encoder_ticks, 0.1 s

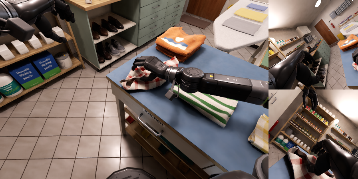R joints 62 72 -75 121 -9 -12 83, 506 -177 909, 53 41 -74, 59 46 67, 44, tips 15 17 124, 21 76 125, 4 77 125, -13 75 122, -28 77 109. L joints 101 47 -73 117 55 -50 48, 534 51 1121, 47 -33 -82, -66 48 -57, 50, tips 15 -14 124, 21 -79 125, 4 -79 125, -13 -80 121, -28 -81 110. Torso joints 228. Base. Head -17 46. Camera 120 -25 1309, 59 -21 -78, -29 -96 3
2757,2866,1191,3426,1945,1917,2997,44,15,17,124,21,76,125,4,77,125,-13,75,122,-28,77,109,3202,2580,1212,3376,2676,1482,2596,50,15,-14,124,21,-79,125,4,-79,125,-13,-80,121,-28,-81,110,228,0,0,2048,1852,2568

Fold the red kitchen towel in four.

2761,2857,1187,3415,1949,1920,2993,39,15,20,124,21,72,125,4,73,125,-13,72,122,-28,74,109,3201,2580,1212,3376,2676,1482,2596,50,15,-14,124,21,-78,125,4,-79,125,-13,-80,122,-28,-82,110,228,0,0,2048,1852,2567
